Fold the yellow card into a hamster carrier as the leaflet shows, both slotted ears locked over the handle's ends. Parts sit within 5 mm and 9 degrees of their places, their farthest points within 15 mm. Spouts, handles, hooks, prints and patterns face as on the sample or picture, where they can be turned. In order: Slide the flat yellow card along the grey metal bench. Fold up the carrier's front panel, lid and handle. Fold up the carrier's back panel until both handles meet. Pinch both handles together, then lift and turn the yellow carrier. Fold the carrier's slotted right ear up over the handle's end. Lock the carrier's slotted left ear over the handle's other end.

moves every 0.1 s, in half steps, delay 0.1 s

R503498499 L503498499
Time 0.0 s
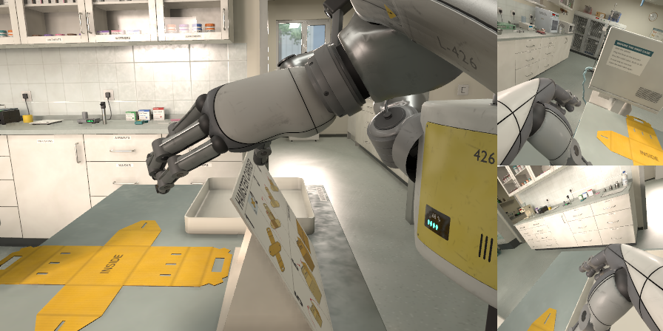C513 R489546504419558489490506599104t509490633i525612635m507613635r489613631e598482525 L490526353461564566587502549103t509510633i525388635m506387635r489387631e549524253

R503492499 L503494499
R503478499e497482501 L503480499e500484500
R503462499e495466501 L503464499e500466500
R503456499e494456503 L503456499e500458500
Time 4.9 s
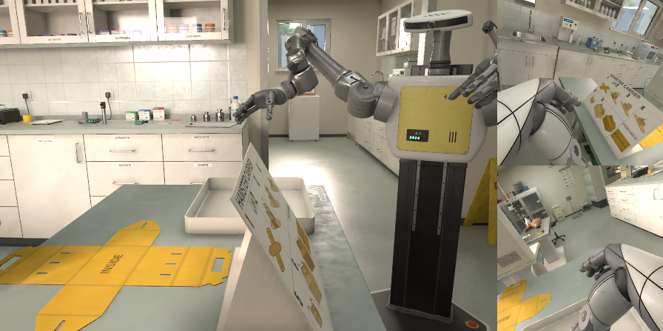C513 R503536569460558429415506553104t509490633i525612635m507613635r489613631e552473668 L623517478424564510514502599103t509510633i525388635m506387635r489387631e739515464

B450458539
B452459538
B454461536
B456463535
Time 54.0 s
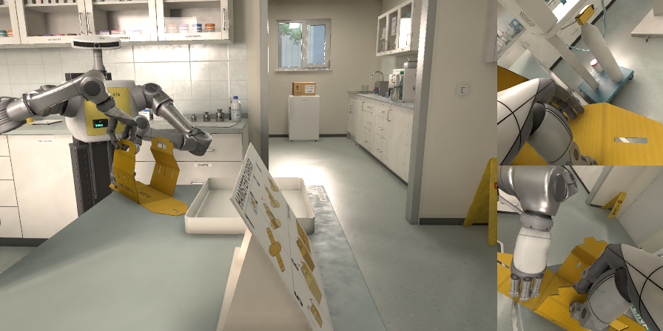C513 R391565591491600500579507561000t517537631i524549634m506551631r489552632e294538582 L378604618505600499534499594070t512492634i525406636m507406636r489406631e441580703

R522536518526498469500t502529488i493476486m500490497
R513530513521500473500t502530487m502490495
R506520506515500479500t502531486
R492492493516500481500t502531486m499492495
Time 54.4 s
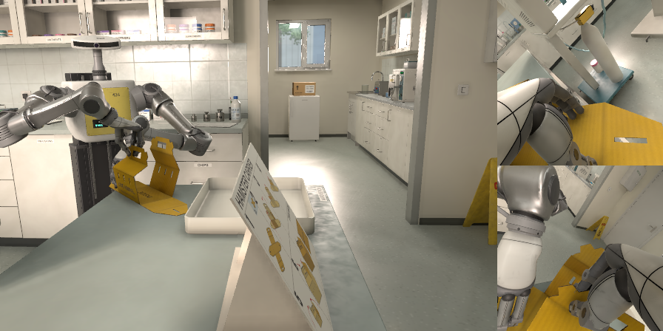C513 R396571595510599514578484561000t516536631i524548634m506549633r489551631e290549584 L378604618505600499534499594069t512492634i525406635m507406635r489406631e441580704

R477466480517500480500t502531486
R469460474514500480500t502531487
R470474475511500486500t502531486m501491494
R481486484t502531486
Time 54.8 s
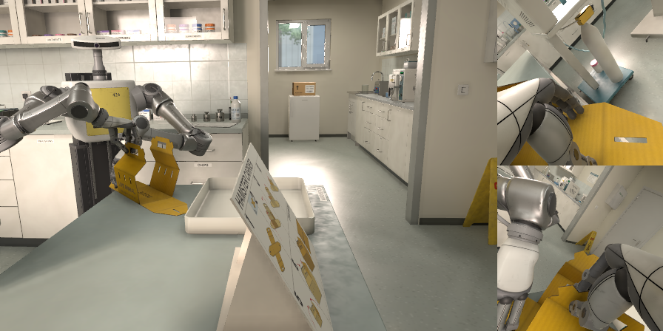C513 R392565592522595523575469558000t516536631i524548634m504549633r489551631e283551585 L378604618505600499534499594069t512492634i525406635m507406635r489406631e441580704

R492496493504500498500t502531486
Rt502530486
Rt502530486
Rt501529488i494481489m498492495
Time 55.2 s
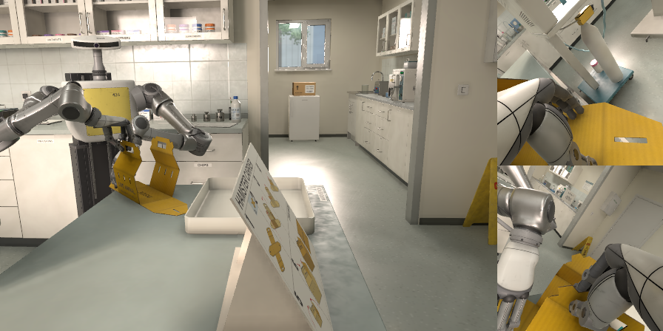C513 R390565590523594525574466558000t516536631i524548634m507549633r489551631e283551585 L378604618505600499534499594069t512492634i525406635m507406635r489406631e441580704

Rt500524491i496488493m498494496
Rt495497503i502516503m501515503r499512503
Rt491461503i504549502m503547502r499542503
Rt489431489i502578489m501577490r499573490
Rt491436484i500578476m500576480r500577475 Li502496501
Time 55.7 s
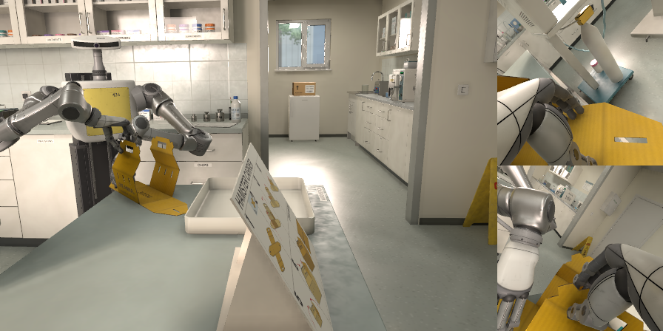C513 R390565590524594525574466558074t511503636i528593637m509593636r488591635e283552585 L378604617505600499534499594069t512492634i525406635m507406635r489406631e441580704

Rt495461483i498545479m498546480r501550475 Lm499499500
Rt498483488i497517488m499517488
Rt500493492i498506494m500507493r501506494 Li502496500
Rt500495494r500503497
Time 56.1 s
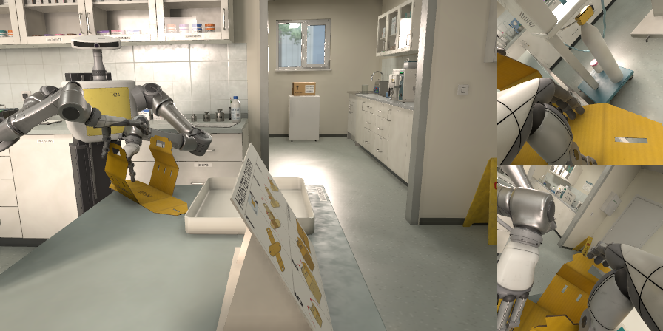C513 R390565590524594525574466558104t506463617i525639615m507639615r489641610e283552585 L378604617505600499534499594069t512492634i525407636m506406635r489406631e441580704

Rt500495494
R503498499t500497496m500501499
R535494488
R575490472497498501500t500498498
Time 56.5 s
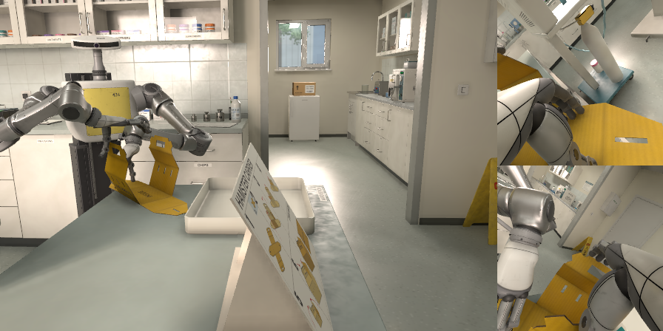C513 R393564589524594525574466558104t506460614i525642612m507643612r489643608e286551584 L378604618505600499534499594069t512492634i525407636m506406635r489406631e441580704

R601488462498498503500e617466502 L501514503m501500500
R605488460495500504500 Li502496499
R588494466489500510500 Li501495499
R565502476483500518500
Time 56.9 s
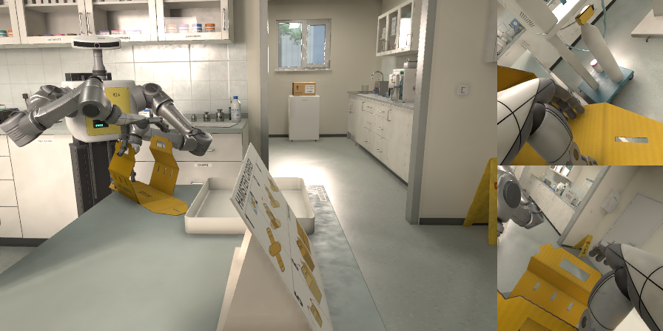C513 R413563581519595523575470560104t506460614i525642612m507643612r489643608e310543586 L378604617505600499534499594070t512492634i526406635m507406635r489406631e441580704

R536510486479500524500
R509518493475500527500
R487520490477502523500
R479516485483502518500 Lm500501500
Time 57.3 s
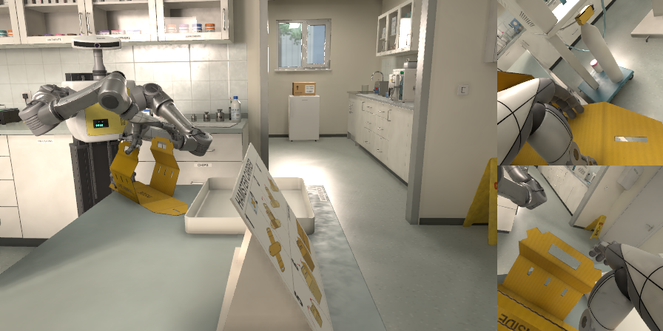C513 R416566578501600508578494562104t506460614i525642612m507643612r489643608e319536588 L378604618505600499534499594070t512492634i525405635m507405635r489406631e441580704

R482510487491500511500 Li500497501
hold
hold
hold
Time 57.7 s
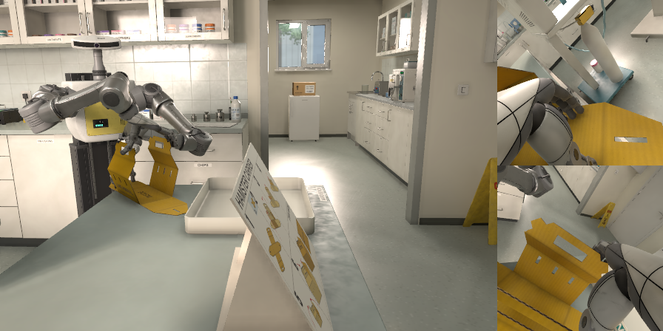C513 R414567576496600504578500563104t506460614i525642612m507643612r489643608e319535588 L378604618505600499534499594069t512492634i525406635m507406635r489406631e441580704

hold
hold
R498500499
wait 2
Rt500501500
Rt500502502i500498503m500499501
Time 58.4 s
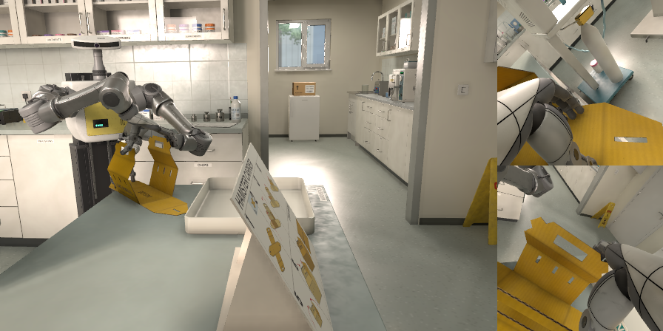C513 R414567576496600504578500563104t506461614i525642612m507643612r489643608e319535588 L378604618505600499534499594069t512492634i525406635m507406635r489406631e441580704

Rt501509508i500490512m500494507r500497504
Rt501516513i500479519m500488513r500488512 Li501497501
Rt502523515i500473519m500479517r500479518
Rt502519510i500478512m500479515r500478517 Li501497500
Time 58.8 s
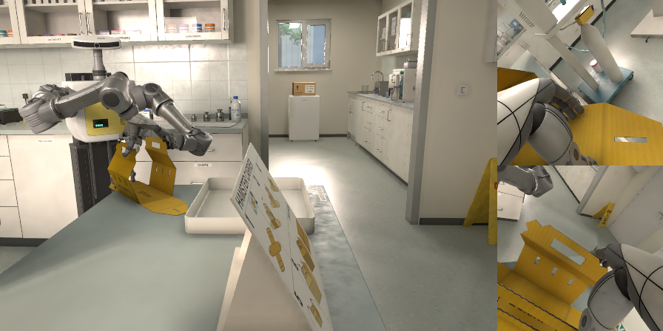C513 R414567575496600504578500563104t507476627i525624629m507631625r489633619e319535588 L378604618505600499534499594069t512492634i525406636m507406635r489406631e441580704

Rt502513505i500488505
Rt501510504i500496502m500491505
R499500502t501508503m500494502r500493503
Rt501504502r500495502
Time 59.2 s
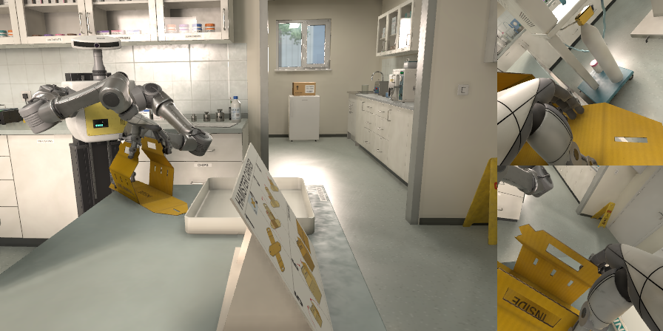C513 R414568576497600504578500563104t509491633i525613635m507615635r489617630e319535588 L378604618505600499534499594069t512492634i525406635m507406635r489406631e441580704

Rt500503501
Rt500501500i500498500m500498500r500497501
R498498499t500503500i500495500m500495500r500495500 Lm500499501
R497494498t500499500i500492501m500492501r500492500
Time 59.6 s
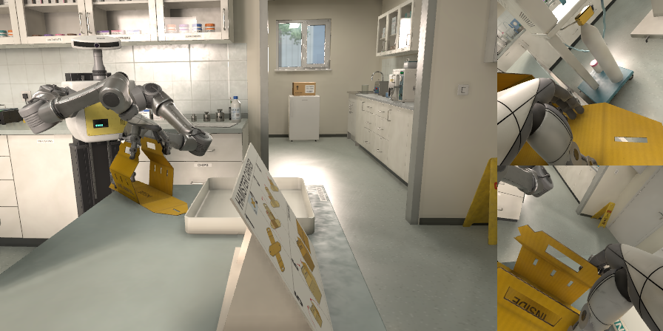C513 R414568575496600504578500562101t509493634i525610635m507611635r489611631e319535588 L378604618505600499534499594069t512492634i525406635m507406635r489406631e441580704

Ri500491500m500490500r500490500
R497498501i500490500m500489500r500489500 Li501498500
Ri500489500m500489500r500489500
Ri500489500m500489500r500489500
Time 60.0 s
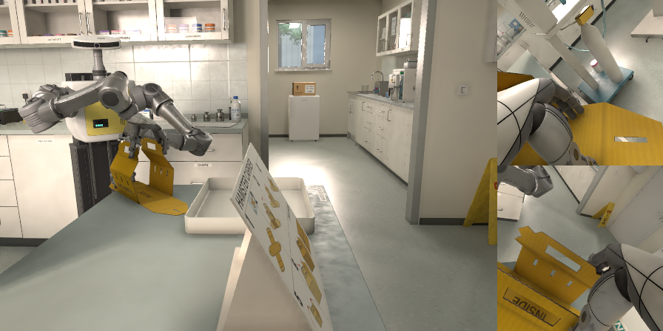C513 R413567575497600504578500562090t509491633i525598635m507598635r489598631e319535588 L378604618505600499534499594069t512492634i525406635m507406635r489406631e441580704

R497502501i500489500m500489500r500489500
Ri500489500m500489500r500489500
Ri500489500m500489500r500489500
R500500500i500488500m500489500r500489500
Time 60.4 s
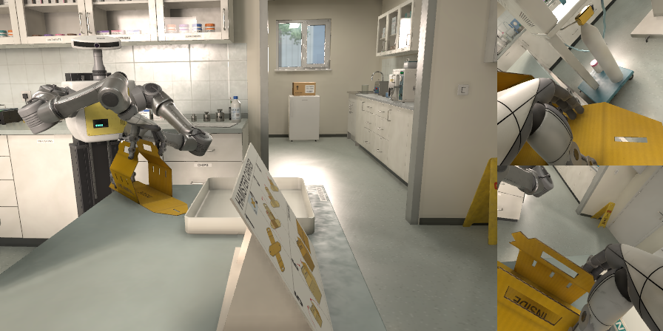C513 R413567575497600504578500562077t509491633i525584636m506584635r489584631e319535588 L378604618505600499534499594069t512492634i525406635m507407635r489406631e441580704

Ri500488500m500488500r500489500
R499502502i500488500m500488500r500489500
Ri500489500m500489500r500489500
Ri500494500m500495500r500495500 Li501498501
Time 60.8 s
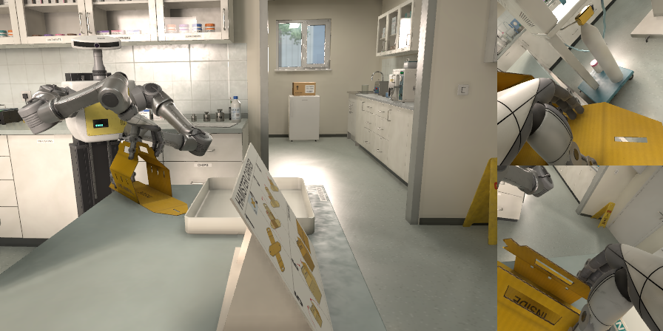C513 R413568575497600504578500562062t509491633i525570636m506570635r489571631e319535588 L378604618505600499534499594069t512492634i525406635m507407635r489406631e441580704

R499500502i500495500m500495500r500495500
Rt500514503i499493498m500497499r500494500 Lm499498500
R502502504t501533503i498485494m500493497
R506504506t502549500i497479490m499490495 Li501498500
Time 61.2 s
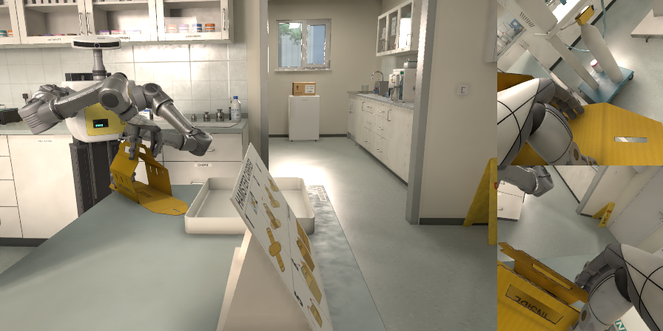C513 R413568575497600504578500562043t511503636i524560634m506564634r489563631e319535588 L378604618505600499534499594069t512492634i525406636m506406635r489406631e441580704

R508504507t501542497
R508504507t499528494i498488494m500493497r500499500 Lm500499500
R507504509t500524487i497485498m500483498r500495500
R507504509t498512492i499488500m500486501r500492500
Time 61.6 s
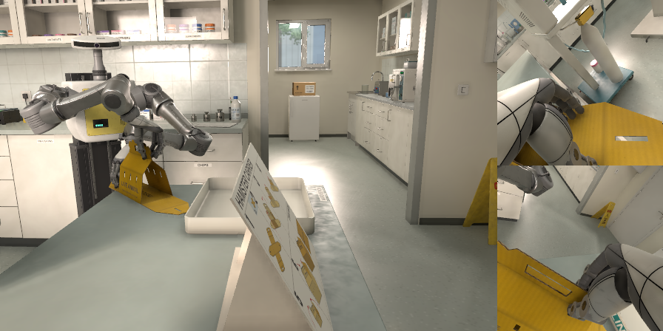C513 R415569577496600504578500562000t516534635i521549631m505552630r489561631e320536588 L378604618505600499534499594070t512492634i525406636m506406635r489406631e441580704

R505502508t496503496i501491499m500492502r500490500
Rt495498499i500497499m501499501 Lm501499501
Rt495498499i501502501m501503501 Li501499500m501500501
Rt496497500i501505502
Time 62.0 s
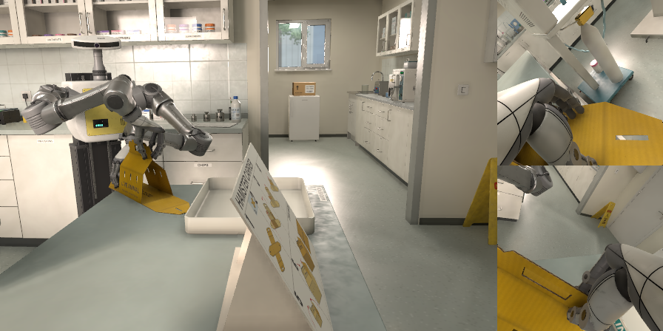C513 R416570577496600504578500562003t515527633i523544632m506547633r489551632e321536588 L378604617505600499534499594070t512492634i525406636m506406635r489406631e441580704

Rt497498500i501504502
Rt498498500m500501501 Li500499500
Rt498499500m500501501
Rt499499500
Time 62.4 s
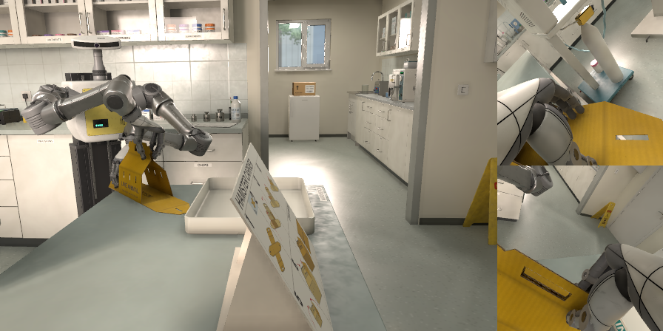C513 R416570577497600504578500562010t514523634i524549634m507550635r489551631e321536588 L378604617505600499534499594070t512492634i525406635m507406636r489406631e441580704

Rt499499500
Ri500501500
Li499500500
hold
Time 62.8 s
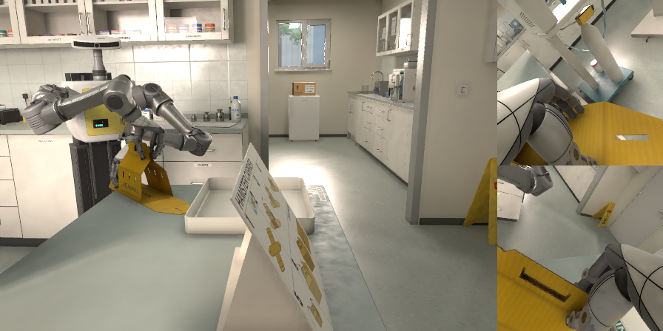C513 R416570577497600504578500562013t514521634i524549634m507550635r489551631e321536588 L378604617505600499534499594070t512492634i525406635m506406636r489406631e441580704

hold
R506500506
R512500512 Lm501500500
R513500513 Li500500501
R510498511t500501500
